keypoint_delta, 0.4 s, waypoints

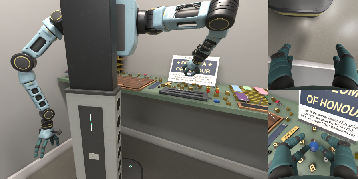R 392 159 975, 2 65 76, 100 -1 -2, 40, tips 19 -28 131, 19 28 131, -19 22 130, -19 -19 131. L -512 594 696, -3 98 -18, -14 -19 -97, 112, tips 19 66 131, 19 -66 131, -19 -66 131, -19 66 131. Base. Camera 1074, 0 29 96, 100 -2 0

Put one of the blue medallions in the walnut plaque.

R418500504421496455399497508t500500500i500501500m500493498r500508498 L500500500500500500500500500 B500500500
